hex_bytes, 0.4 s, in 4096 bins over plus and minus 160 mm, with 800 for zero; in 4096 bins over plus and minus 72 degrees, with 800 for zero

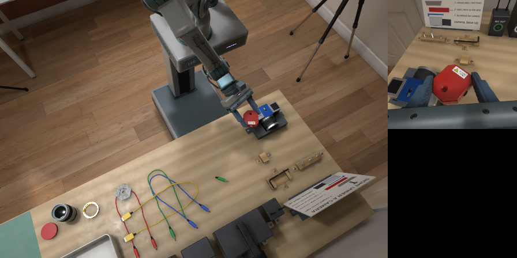R 197 871 432, 57 57 -59, -72 1 -69, 64. Base. Camera 1841, -2 91 41, 100 2 0

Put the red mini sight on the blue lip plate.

8505A08ACA17807684835800800800
